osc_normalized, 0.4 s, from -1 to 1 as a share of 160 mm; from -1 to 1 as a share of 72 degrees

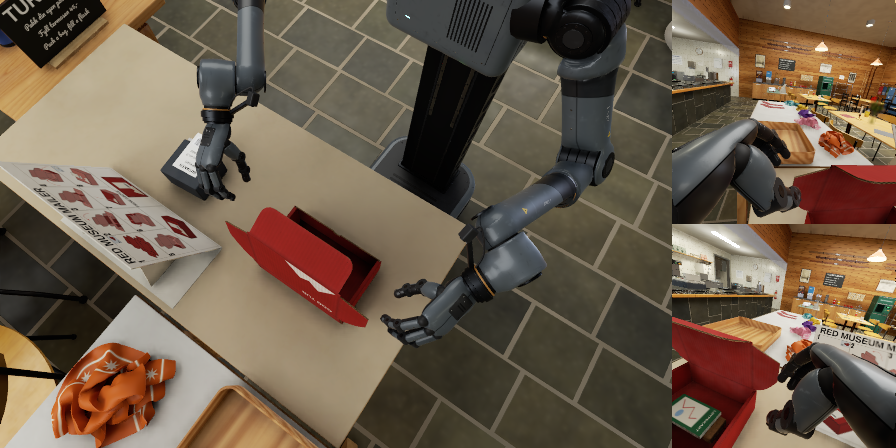R 587 -195 1014, 12 48 -87, 98 7 18, 40, tips 17 19 124, 26 75 125, 6 75 125, -15 75 121. L 607 234 1059, 31 -67 -68, -95 -24 -20, 40, tips 17 -19 123, 26 -75 125, 6 -75 124, -15 -76 121. Base. Camera 752 246 1821, -26 -24 -93, -61 79 -4

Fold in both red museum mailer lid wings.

[0.341, 0.076, 0.116, 0.206, 0.107, -0.194, 0.17, 0.000, 0.000, 0.000, 0.000, 0.000, 0.000, 0.000, 0.000, 0.000, 0.000, 0.000, 0.000, 0.123, -0.060, -0.118, -0.026, 0.134, 0.080, 0.17, 0.000, 0.000, 0.000, 0.000, 0.000, 0.000, 0.000, 0.000, 0.000, 0.000, 0.000, 0.000, 0.000, 0.000, 0.000]
